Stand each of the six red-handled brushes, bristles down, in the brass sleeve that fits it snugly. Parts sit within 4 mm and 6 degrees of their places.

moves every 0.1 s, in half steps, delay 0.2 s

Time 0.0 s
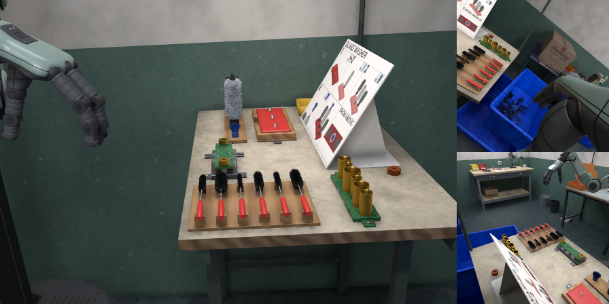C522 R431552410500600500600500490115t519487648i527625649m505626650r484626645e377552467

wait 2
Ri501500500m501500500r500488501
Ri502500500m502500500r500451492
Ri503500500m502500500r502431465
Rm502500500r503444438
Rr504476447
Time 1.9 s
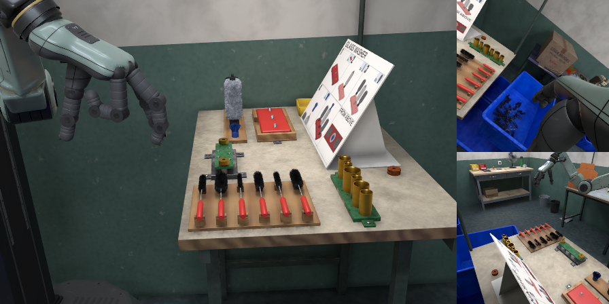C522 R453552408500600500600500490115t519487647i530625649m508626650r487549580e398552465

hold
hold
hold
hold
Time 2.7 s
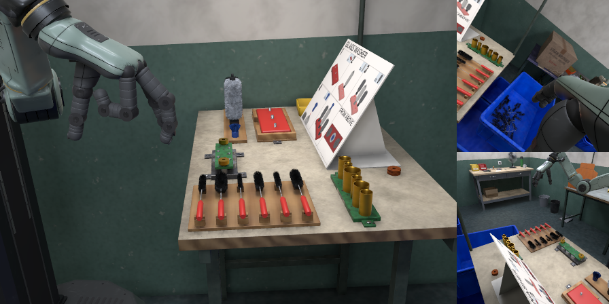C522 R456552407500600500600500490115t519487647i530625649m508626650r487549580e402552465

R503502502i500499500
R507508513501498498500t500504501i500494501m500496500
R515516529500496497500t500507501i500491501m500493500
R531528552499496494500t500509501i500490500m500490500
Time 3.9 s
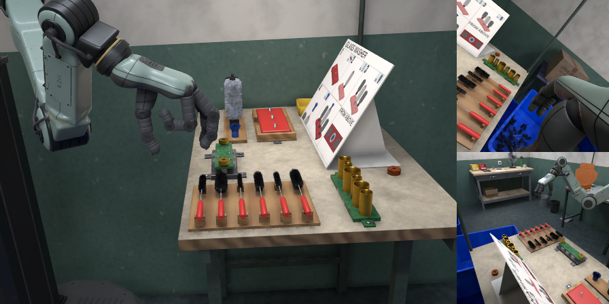C522 R474569438512599500599488501066t520513649i530596650m508599650r487549580e406574484

Rt500509500i500490500m500490500
Rt500509500i500490500m500489500
Rt500510500i500494500m500489500
Rt500510500i500495500m500495500
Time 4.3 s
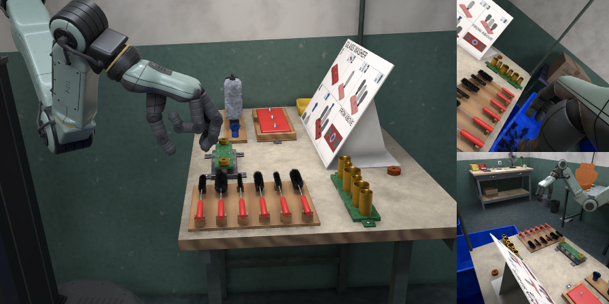C522 R476571441513599500599487502043t520524649i530584650m508587650r487549580e406577488

Rt500504500m500495500
Rt500504500
R500502500t500502499i500498499m500498499r500500499
R501512508500500497500t500501500i500499500m500499500
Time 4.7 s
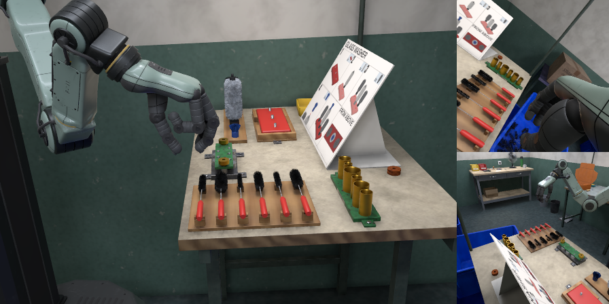C522 R476571441513599500599487502023t520534649i530576650m508577650r487549580e406577488

R501528518t500501500
R498552532500500497500
R497572546500500497500
R497584553501500496500
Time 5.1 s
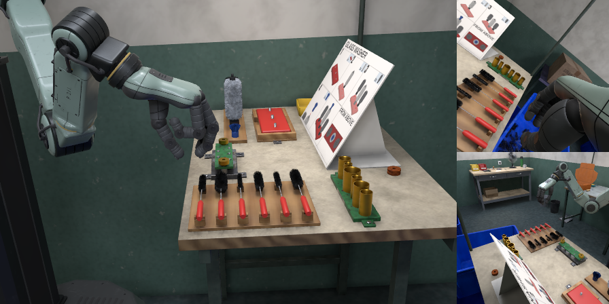C522 R476575444515599500599485502020t520536649i530575650m508575650r487549579e405580491

R497588553499500494500
R498586552499500494500
R499582550501500496500
R498564539
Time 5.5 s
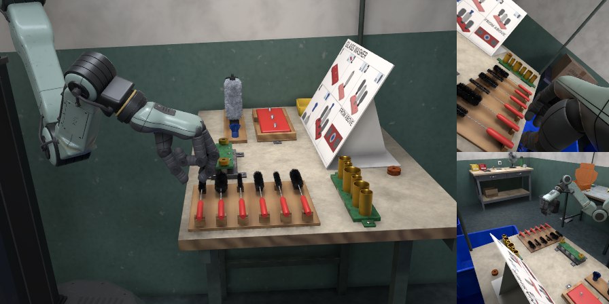C522 R476592454518598500598482502019t520537649i530575650m508575650r487549579e397592505

R499542524500500497500
R500520513
hold
hold
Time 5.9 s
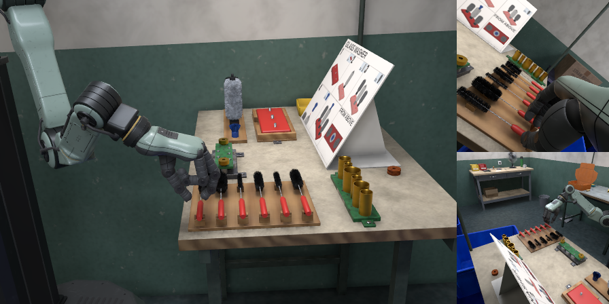C522 R476607463521598500598479502019t520537649i530575650m508575650r487549579e391599517

R501510498
R504522498
R506528499
R506528499t499502500i500497500m500498500
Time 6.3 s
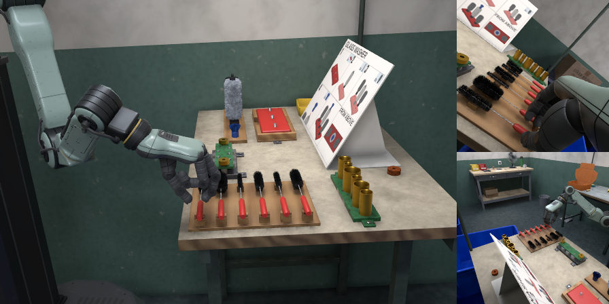C522 R476608463521598500598479502019t520537649i530575650m508575650r487549579e390599518

R504520501t499505500i500494500m500495500
R502510501m500495500
Rt500501500i500498500m500499500
Rt501505499i500497499m500498499r500500499
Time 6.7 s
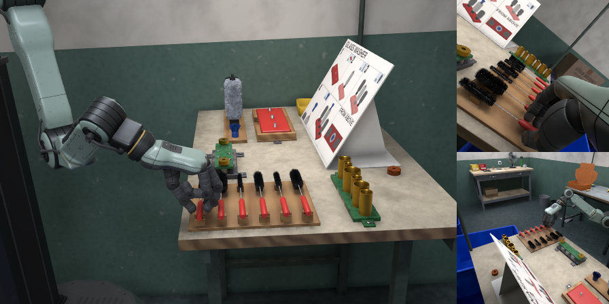C522 R477614463521598500598479502012t519540649i530571650m508571650r487549579e389600520

Rt501509497i500495498m500496498r500500496
Rt501510497i499495498
R500498500t501510497i499494498m500495498r500500496
R500484500r500500497
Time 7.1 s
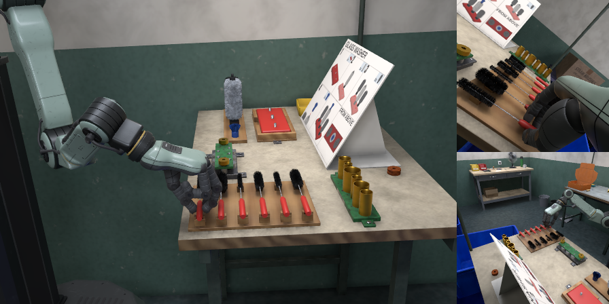C522 R477614463521598500598479502009t519542648i531569650m508570650r487549577e389600520

R504464498r500500497
R519442492491500498500r500500497
R537430485481498498500r500501497
R555430482473498499500r500501497
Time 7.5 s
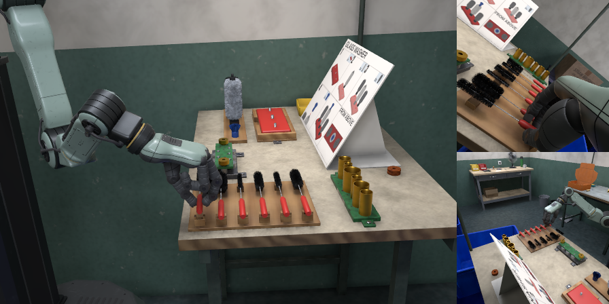C522 R478608462521598499598479502008t519542648i531569650m508570650r487549573e390599518

R566436480467498497500
R570444481462496496500r499501498
R571450484462496496500
R570452488464498495500
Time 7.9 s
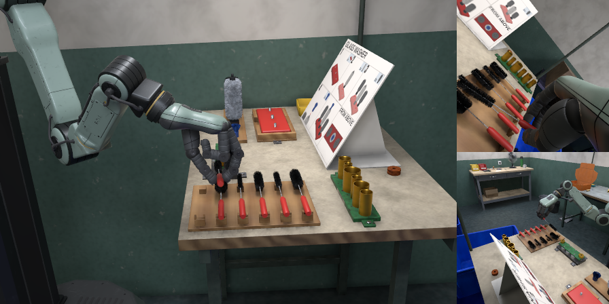C522 R489595458523596481597478507008t519542648i531569650m508570650r487550569e399595514

R569454490464498495500i499496498r500501499
R569458493461496495500
R569460495461496495500
R568464497462496496500
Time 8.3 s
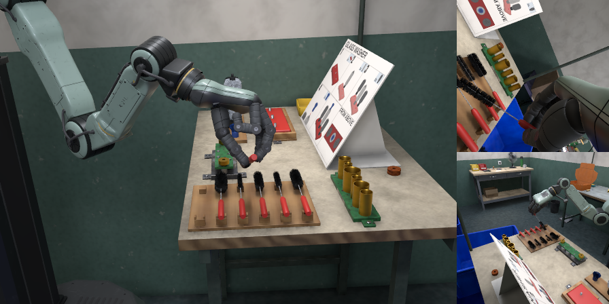C522 R507582453526584453596479517008t519542648i531569650m508570650r486551568e409591513

R568466500462496496500
R568470504461496495500
R566472506461496495500
R566474506461496495500
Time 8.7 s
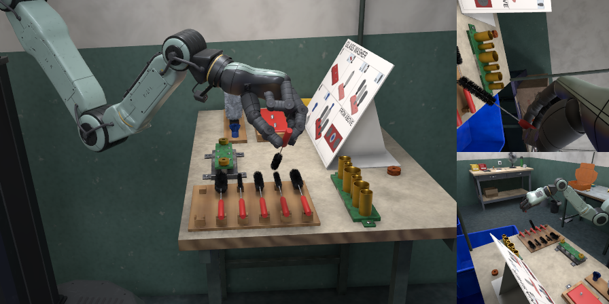C522 R522573452530567432595483525008t519542648i531569649m508570650r486551567e417588516

R565480507461496495500
R565486510462496496500
R567490514462496496500
R568496517461496495500
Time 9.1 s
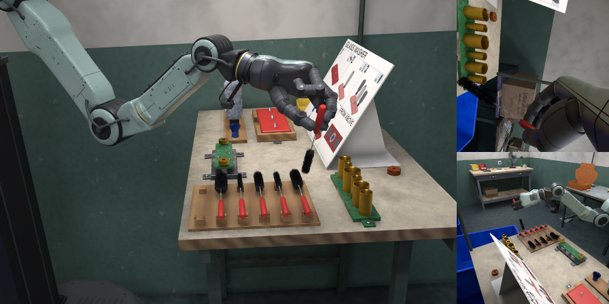C522 R537567453534544417594488532008t519542648i531569649m508570650r486551567e423585520

R565504520461496495500
R564510525464496495500
R562516528465496496500
R547518524474496498500
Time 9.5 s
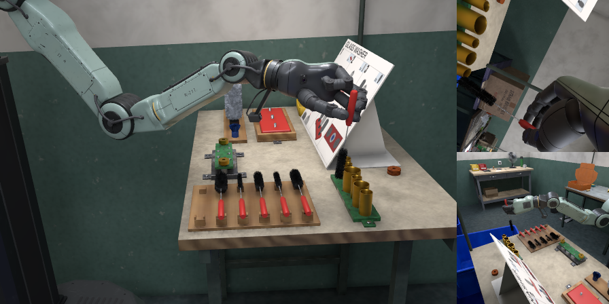C522 R553564456536517408593495536008t519542648i531569649m508570650r486551567e428583525

R531516516483498499500
R514510508491498498500
hold
hold
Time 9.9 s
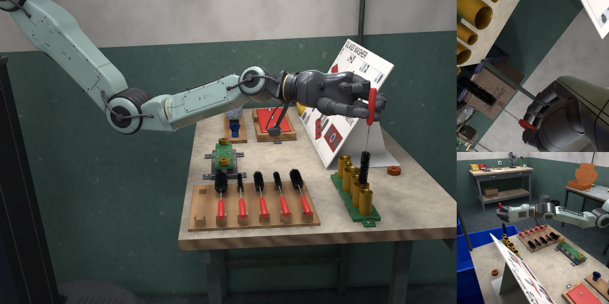C522 R562567461538501407593500538008t519542648i531569649m508570650r486551567e432581528

hold
R500506500499500502500
R503512500
R502518501
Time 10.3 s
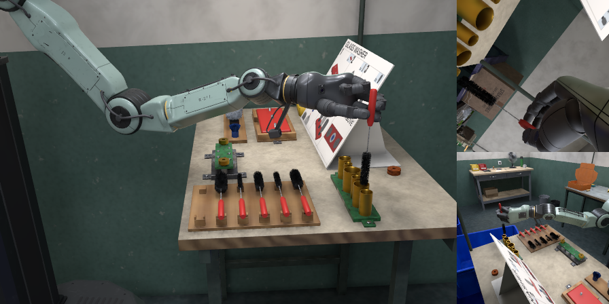C522 R562567461538500408592500538008t519542648i531569649m508570650r486551567e432581528

R500520500
R500518500
R500512500
R500512500
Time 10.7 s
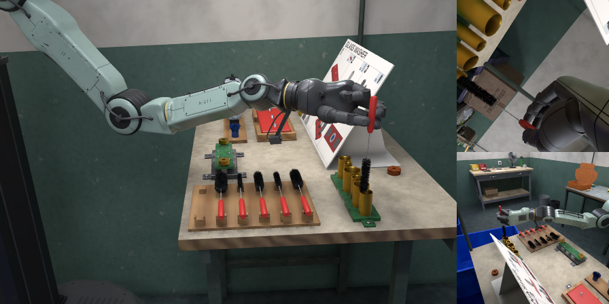C522 R562570461538500408592500538008t519542648i531569649m508570650r486551567e432581528

hold
Rt504510497i499496499
hold
R498506499
R498498499
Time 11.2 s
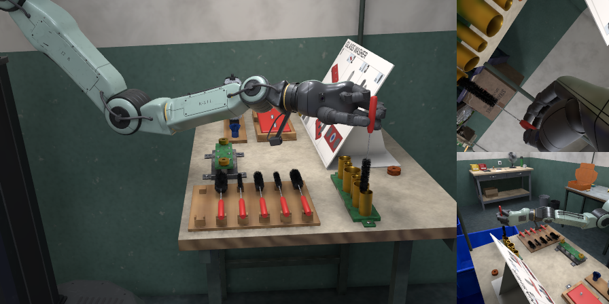C522 R562571461538499408592500538008t518542648i530569649m508570650r486551567e432581528

R500488500
R500480500
R500476500
R500484500
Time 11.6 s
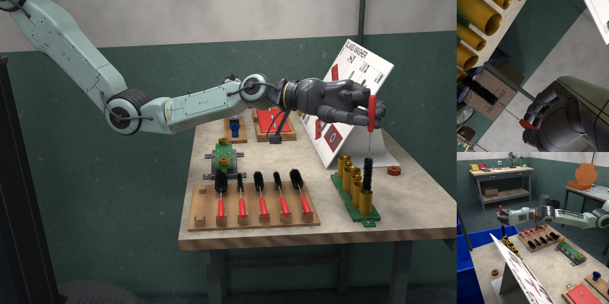C522 R562570461538500408592501538008t519542648i530570650m508569650r486551567e432581528

hold
hold
R500506500499500502500
R500512500
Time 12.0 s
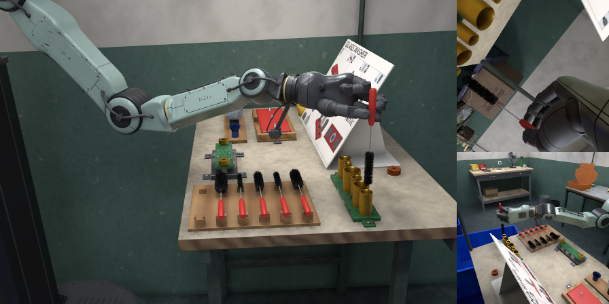C522 R562567461538500408592500538008t519542648i530570650m508569649r486551567e432581528

R500518500497500500500
R501520498496500502500
R500518500
R498514499
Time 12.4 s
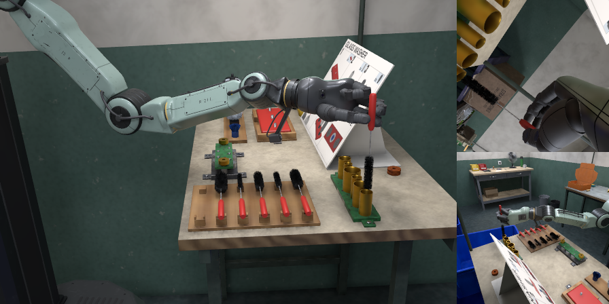C522 R562570460538499408592502538008t519542648i530570650m508569649r486551567e432581528

hold
R500500500
hold
hold
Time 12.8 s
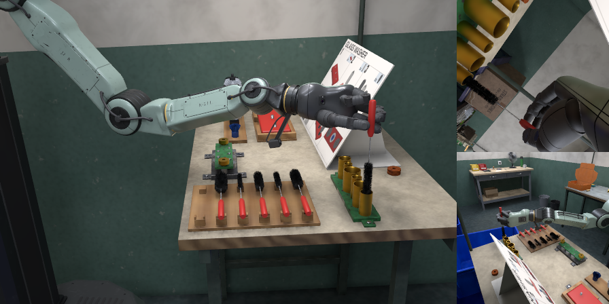C522 R562572460538498408592503538008t519542648i530570650m508569649r486551567e432581528

R500510500
R500520500
R502534501
R502544501t502507498i500496499
R500540503t501502500i500499500m500499500
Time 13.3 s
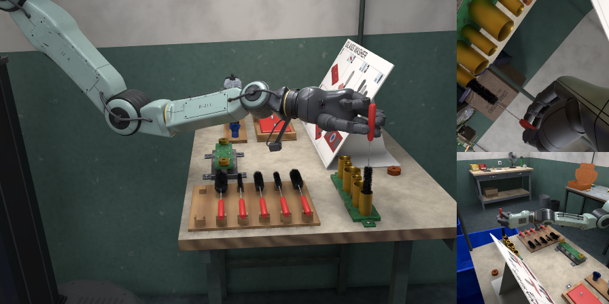C522 R562575460538498408592503538008t519542648i530570650m508569650r486551567e431582528

R499526502t500499500i500501500m500501500
R500512500
R500504500i500501500m500501500
Rt500499500i500501500m500501500
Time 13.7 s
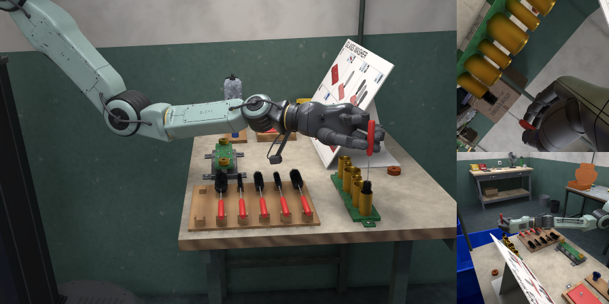C522 R562583461538498408592503538011t519540649i531571650m508570650r486551567e431582528

Rt500497500i500503500m500503500
hold
Ri500503500m500503500r500499504
Rr500499506
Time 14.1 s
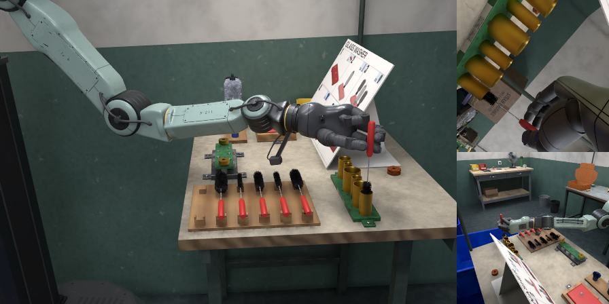C522 R563583461538498408592503538015t519538648i531573650m508573650r486551567e431582528

Rr500499506
R498500503r500499506
R491500518r500499506
R483500532504500501500r500499505
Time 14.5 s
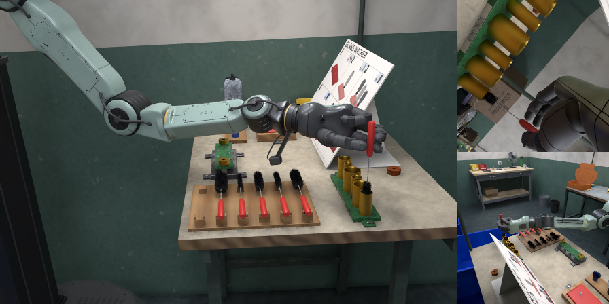C522 R562583461538498408592503538018t519538648i531575650m508575650r486550574e431582528

R471500538513504503500
R463502535523506503500
R462504519529506505500
R465504503535506507500
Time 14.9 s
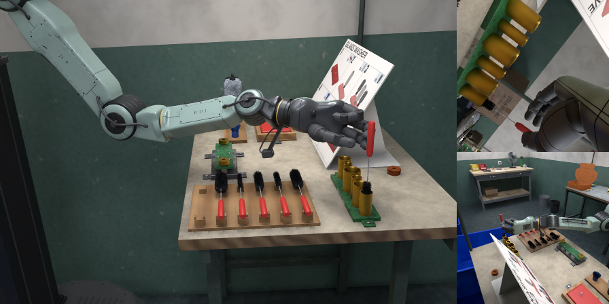C522 R557584468537506407593501537019t519537648i531575650m508575650r486549580e427586532

R466504494538508507500
R468506493538508507500
R472508494537508508500
R475508493535508507500
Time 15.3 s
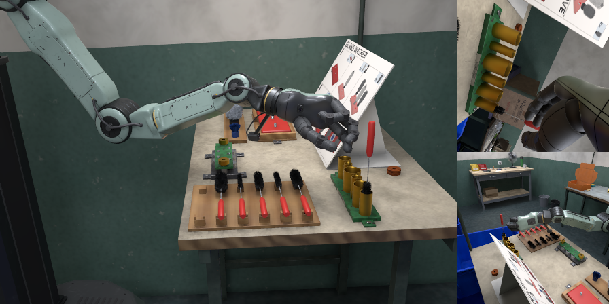C522 R549586469532532411595496532019t519537648i531575650m508575650r486549580e424588532

R479510491535508507500
R480512490538508507500
R482514491538508507500
R482516491537508508500
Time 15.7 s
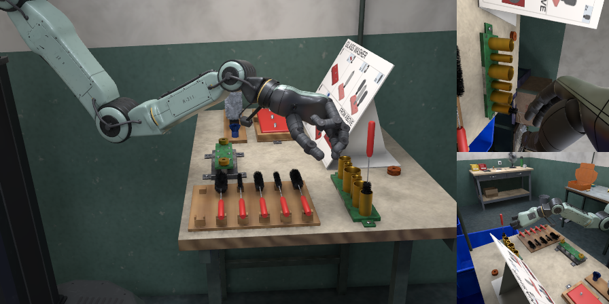C522 R544589468525557421596493526019t519537648i531575650m508575650r486549580e425587529

R486516492537506508500
R487518490536506505500
R489518489536508505500
R487520487537508508500
